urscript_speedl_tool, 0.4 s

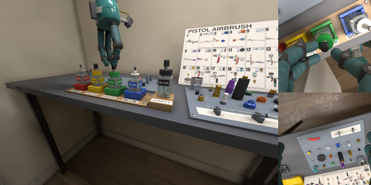R 245 -138 55, 0 100 0, -83 0 56, 126, tips 0 -75 146, 12 74 147, -12 74 147. L -85 8 303, -1 100 -1, 64 0 -77, 17, tips 0 18 145, 12 -17 147, -12 -14 146. Base. Head 34 20. Camera 121, 0 35 94, 100 0 0

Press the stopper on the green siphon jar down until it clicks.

speedl(in_tool([0.000, 0.000, 0.000, 0.00, 0.00, 0.00]), a=5) # right
rq_move(0) # right
set_thumb([0.000, 0.000, 0.000]) # right
set_index([0.000, 0.000, 0.000]) # right
set_middle([0.000, 0.000, 0.000]) # right
speedl(in_tool([0.013, -0.035, -0.029, 0.00, 0.00, 0.00]), a=5) # left
rq_move(219) # left
set_thumb([0.000, 0.000, 0.000]) # left
set_index([0.000, 0.000, 0.000]) # left
set_middle([0.000, -0.003, 0.001]) # left
set_base([0.000, 0.000, 0.000])
set_head([0.00, 0.00])
